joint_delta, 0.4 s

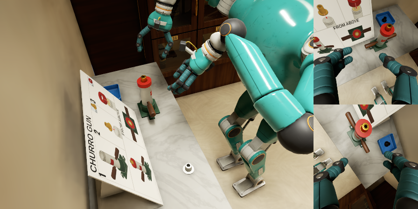R joints 133 76 -81 122 95 -81 106, 489 -148 231, 39 6 -92, 80 -51 31, 80, tips 0 -49 145, 12 48 147, -12 48 146. L joints 94 60 -38 132 -112 90 -35, 488 63 226, 57 -35 -74, -54 -84 -1, 59, tips 0 39 146, 12 -38 147, -12 -37 146. Torso joints 395. Base. Camera 733 627 711, -21 -69 -69, -93 37 -9

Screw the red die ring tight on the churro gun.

R507610526648430524565501t500500500i500500500m500501501 L500500500499500500500499t500500500i500500499m500500500 B500500500
